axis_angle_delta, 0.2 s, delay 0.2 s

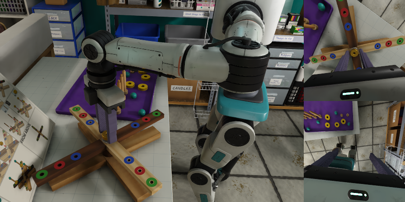R 278 -128 347, 0 0 -100, 0 -100 0, 128. L 358 536 97, 0 0 -100, -81 59 0, 42. Base. Camera 102 991 568, 22 -79 -57, -95 -29 3

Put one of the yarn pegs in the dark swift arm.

right position: 0.0 0.0 0.0
left position: 0.7 -2.1 4.0; rotation: 0.01 -0.10 -1.00 0.8; gripper: 2.4
base: 0.0 0.0 0.0
